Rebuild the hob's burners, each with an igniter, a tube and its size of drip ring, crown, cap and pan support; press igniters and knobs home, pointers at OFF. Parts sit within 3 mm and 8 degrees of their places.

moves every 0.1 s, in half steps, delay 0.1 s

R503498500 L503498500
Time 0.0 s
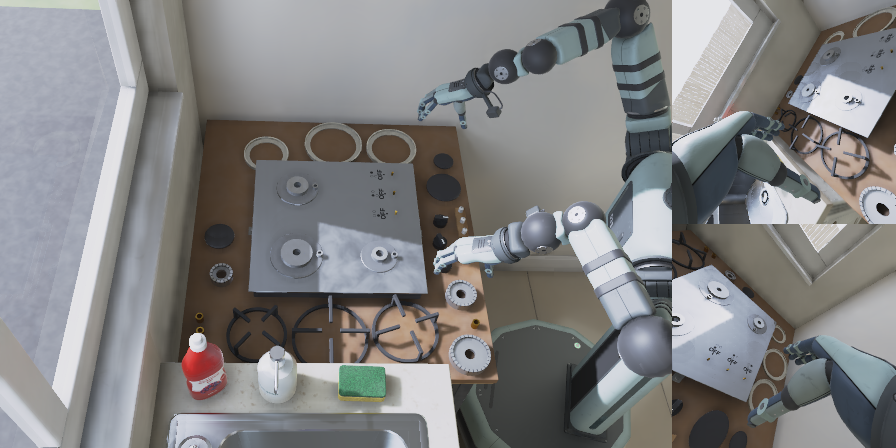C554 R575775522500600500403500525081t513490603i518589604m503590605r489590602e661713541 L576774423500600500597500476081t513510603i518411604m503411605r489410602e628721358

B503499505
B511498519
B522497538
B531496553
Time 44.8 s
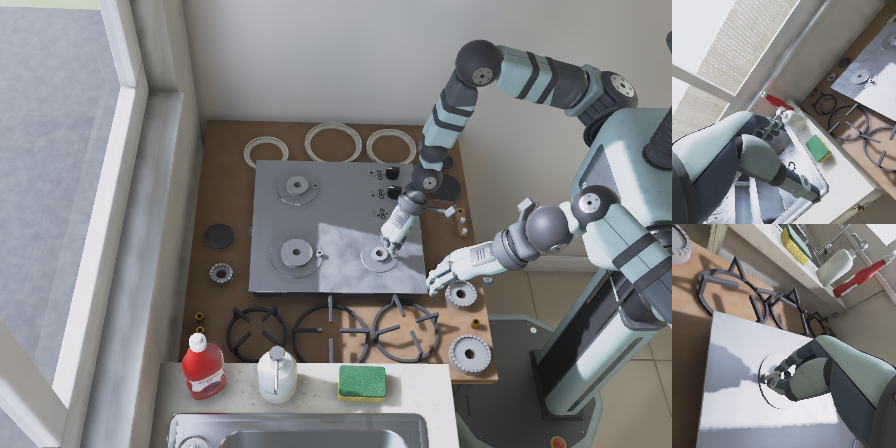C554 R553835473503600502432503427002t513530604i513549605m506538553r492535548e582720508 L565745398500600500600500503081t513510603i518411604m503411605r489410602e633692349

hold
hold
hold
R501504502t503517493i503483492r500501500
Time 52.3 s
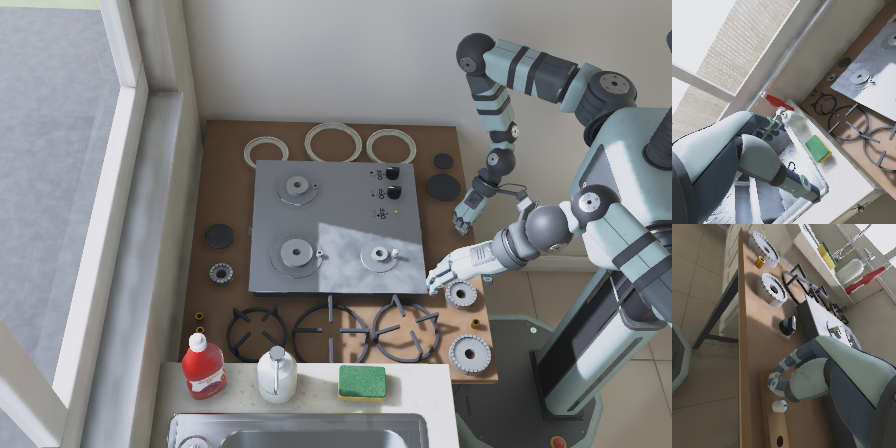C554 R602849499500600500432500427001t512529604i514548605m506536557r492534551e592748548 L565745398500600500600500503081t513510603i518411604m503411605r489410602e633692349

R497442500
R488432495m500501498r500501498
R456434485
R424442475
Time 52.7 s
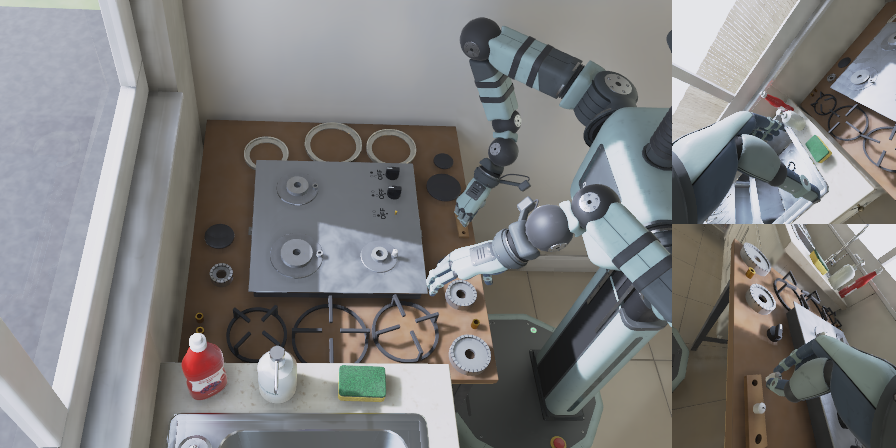C554 R600838499500600500431500427002t513528604i514548605m506537554r492534549e592736548 L566745398500600500600500503081t513510603i518411604m503411605r489410602e633692349

R398464469
R385484464r500501499
R381492462
R382494464
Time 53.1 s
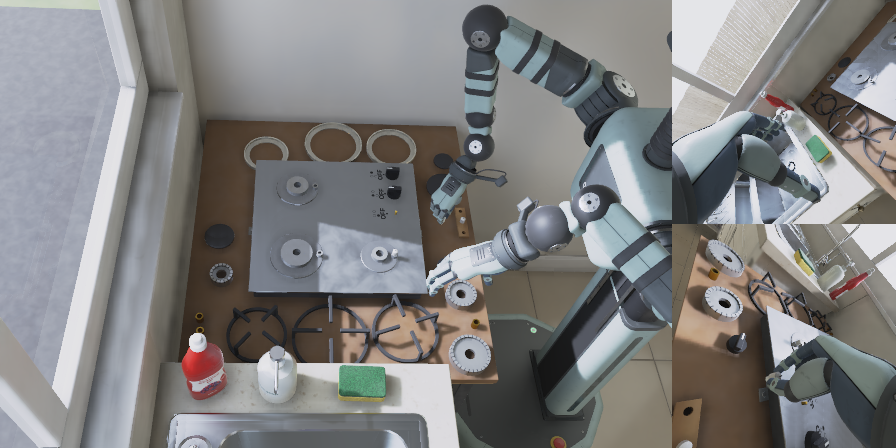C554 R579830492499600500432500427002t513528604i514548605m506537553r492535548e587717530 L565745398500600500600500503081t513510603i518411604m503411605r489410602e633692349

R384494465
R384494465
R384492465
R382492464500500500500
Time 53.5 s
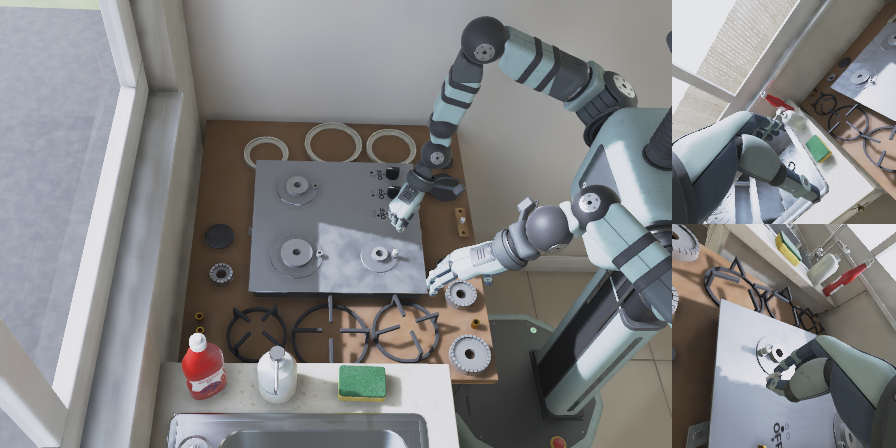C554 R554829485499600500431500427002t513528604i514548605m506537553r492536547e584715517 L566745398500600500600500503081t513510603i518411604m503411605r489410602e633692349

R382494464
R384494465
R388494467
R397496472
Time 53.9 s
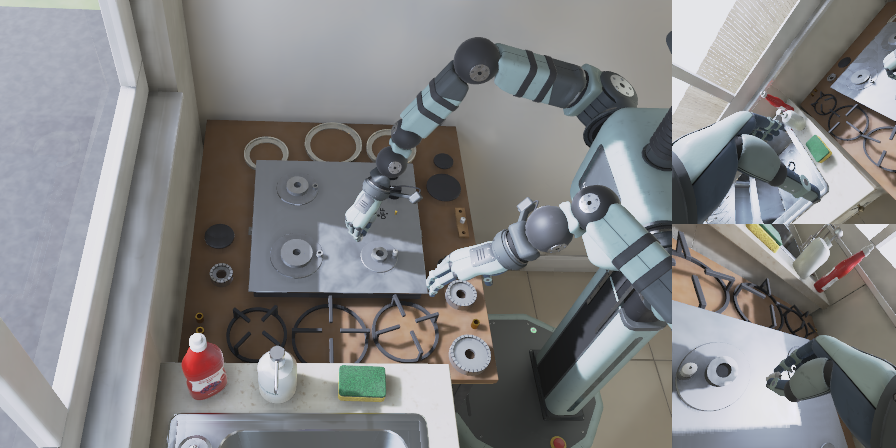C554 R528828476500600500431500427002t513528604i514548605m506537553r492536547e581723510 L565745398500600500600500503081t513510603i518411604m503411605r489410602e633692349

R418500478
R444506487
R474510494
R493510498t503512496
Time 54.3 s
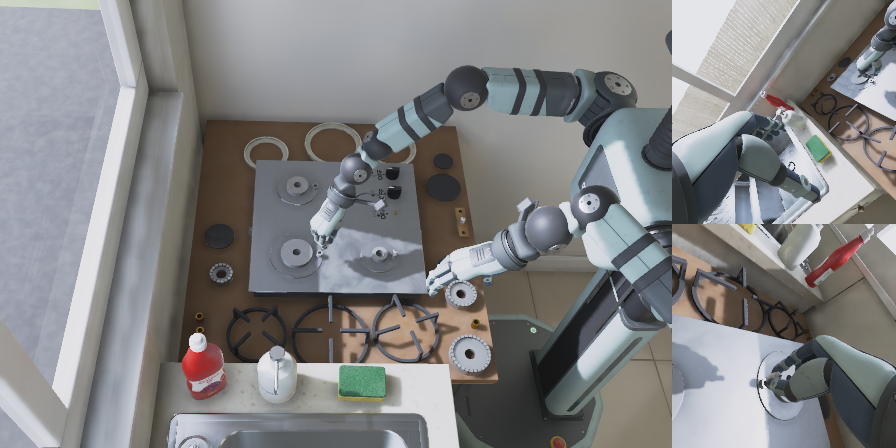C554 R510828471500600500431500427002t513528604i514548605m506537553r492536547e579736505 L565745398500600500600500503081t513510603i518411604m503411605r489410602e633692349

R501506502
hold
R503500503
hold
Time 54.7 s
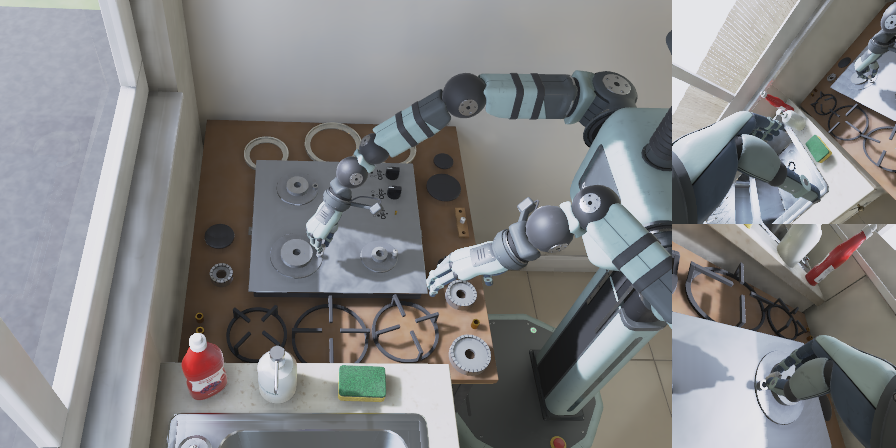C554 R509830471500600500431500427002t514529604i514548605m506537553r492536547e579739505 L566745398500600500600500503081t513510603i518411604m503411605r489410602e633692349

hold
hold
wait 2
R504496502
hold
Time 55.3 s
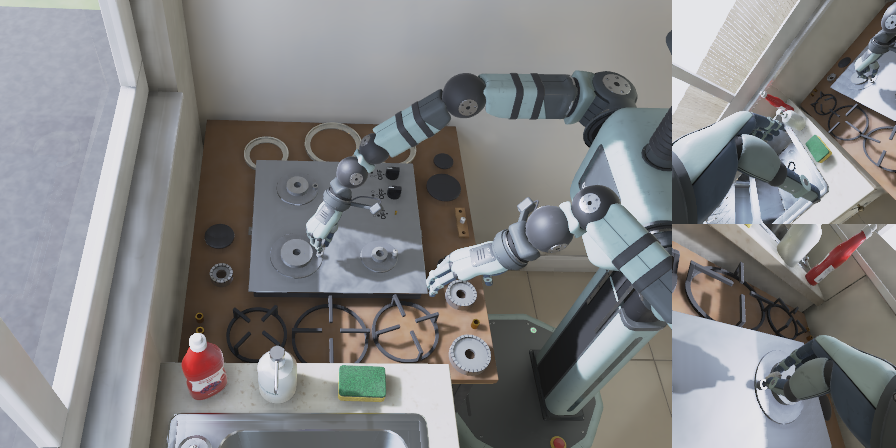C554 R509830471499600500431500427002t514529604i514548605m506537553r492536547e579740505 L565745398500600500600500503081t513510603i518411604m503411605r489410602e633692349

hold
hold
R502504506t500511496
R502510509503500500500
R501512507
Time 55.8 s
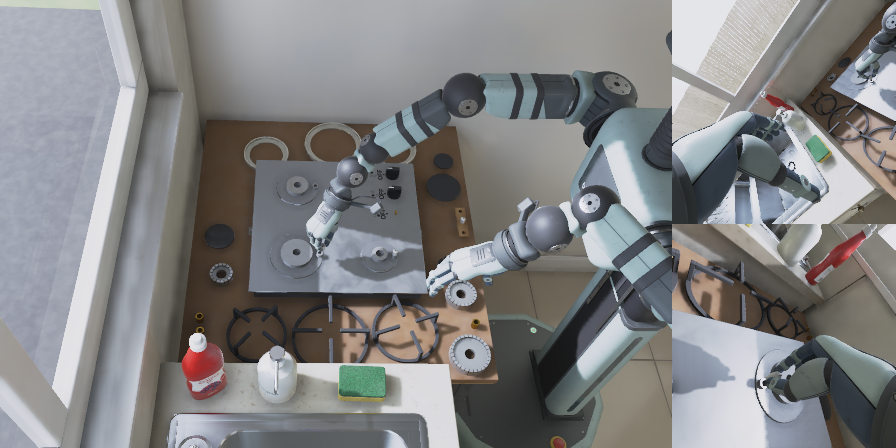C554 R509831472499600500431500427002t514529604i514548605m506537553r492536547e579740505 L565745398500600500600500503081t513510603i518411604m503411605r489410602e633692349

R501510504
hold
hold
hold
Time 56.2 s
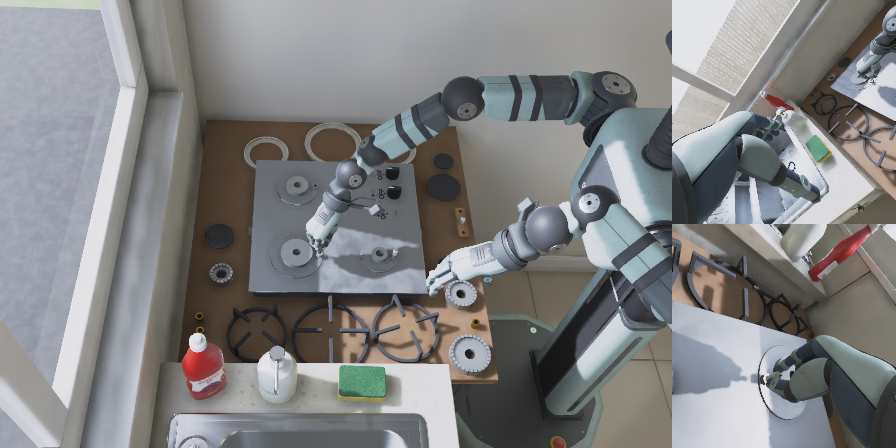C554 R509833472499600501431501427002t514529604i514548605m506537553r492536547e579742505 L565745398500600500600500503081t513510603i518411604m503411605r489410602e633692349

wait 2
R500500500
R497504500
R497504500
R500504500
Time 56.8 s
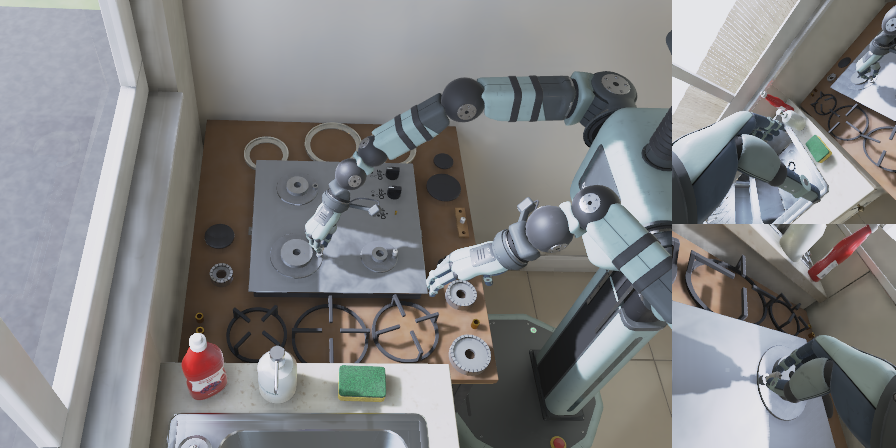C554 R508833472499600501431501427002t514529604i514548605m506537553r492536547e579743505 L565745398500600500600500503081t513510603i518411604m503411605r489410602e633692349

R500504500
R501504502
R501504502
R504506502
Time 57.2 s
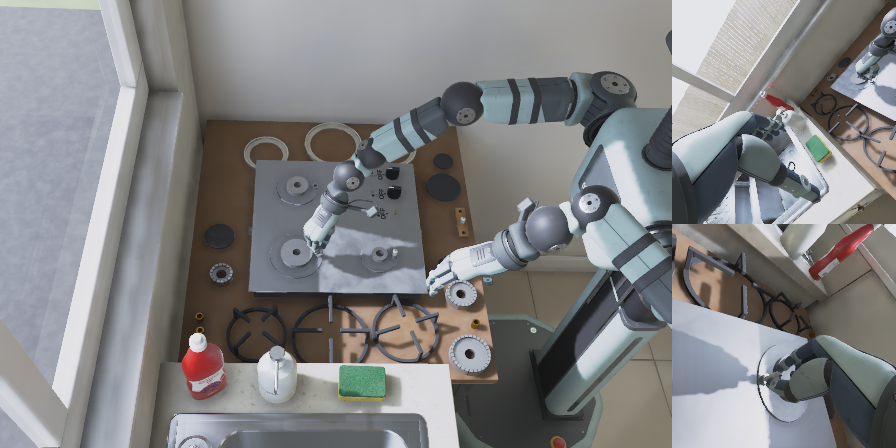C554 R507835472499600501431501427002t514529604i514548605m506537553r492536547e579745505 L565745398500600500600500503081t513510603i518411604m503411605r489410602e633692349

hold
R504500502
hold
hold
R504502502t502518493i502482492
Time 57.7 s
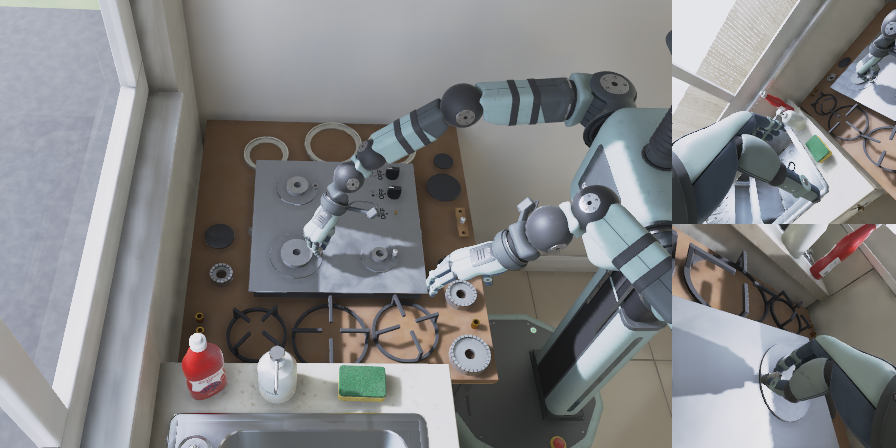C554 R507836472499600501431501427002t514529604i514548605m506537553r492536547e579746505 L565745398500600500600500503081t513510603i518411604m503411605r489410602e633692349

R505510503t503525489i504476488
R505516503i503475487
R507518505t506521491i499478489
R506520508t509523490i502477488
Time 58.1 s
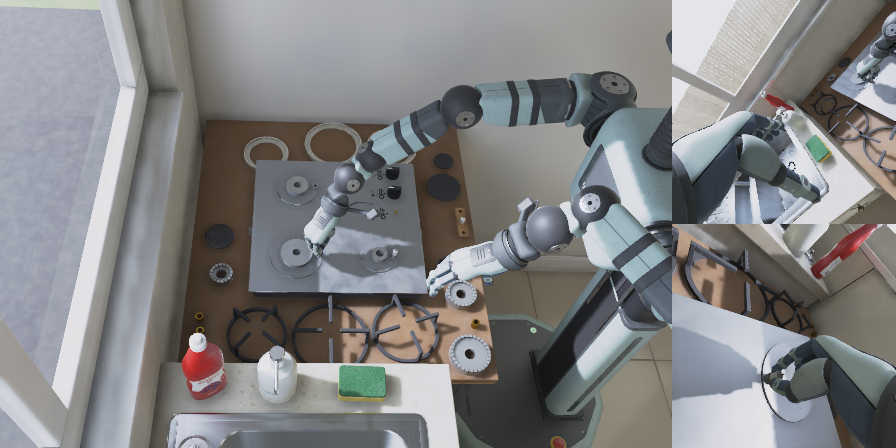C554 R508837472499600501432500427000t509531603i516547605m506537553r492536547e579748505 L566745398500600500600500503081t513510603i518411604m503411605r489410602e633692349

R503522510t511524489
R503522510
R503520510502502499500t507524489i504476487
hold
